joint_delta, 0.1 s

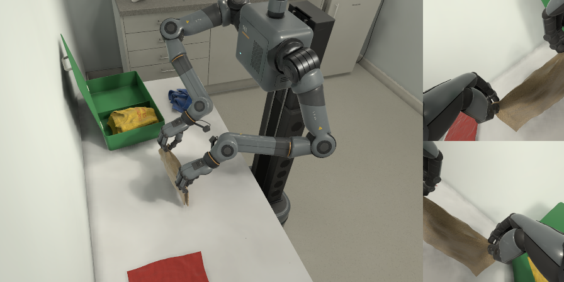R joints 75 24 -112 105 15 -79 126, 494 73 148, 23 0 -97, 97 1 23, 0, tips 18 42 121, 25 60 124, 6 58 124, -13 55 121. L joints -17 33 -17 121 -1 -47 34, 492 274 146, 24 0 -97, -97 0 -24, 0, tips 18 -42 121, 25 -59 124, 6 -57 124, -13 -53 121. Torso joints 747. Base. Camera 724 977 1106, -30 -65 -70, -93 38 5

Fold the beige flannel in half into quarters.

R500500500500500500500499t501510496i499492497m500497499r500501500 Lt501490496i499510497m500503499r500500500 B500500500
